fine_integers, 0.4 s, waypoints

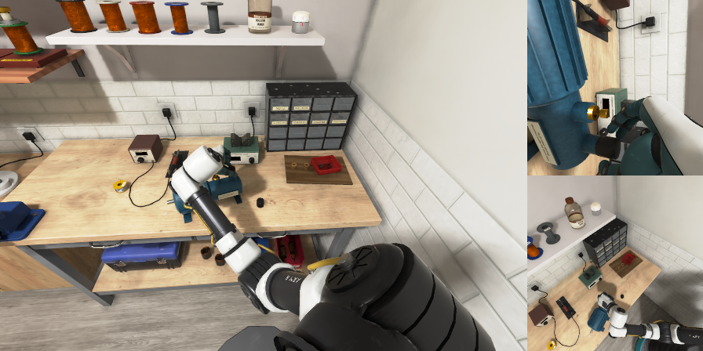R 534 -396 960, -11 -65 -75, 98 -17 0, 36, tips 15 21 124, 24 72 125, 6 72 125, -10 40 66, -22 39 59. Base. Head -46 42. Camera 65 -63 1465, 50 -53 -68, -72 -70 2
53443,-39593,96009,19750,16564,-7454,3595,1479,2120,12428,2390,7218,12549,639,7213,12506,-996,4010,6566,-2158,3888,5929,0,0,0,-7991,7283

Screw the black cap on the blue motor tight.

53451,-39607,95810,19654,16539,-7546,2661,1479,2620,12428,2390,6718,12549,639,6713,12506,-999,4016,6575,-2134,3886,5934,-1,-2,0,-7984,7282
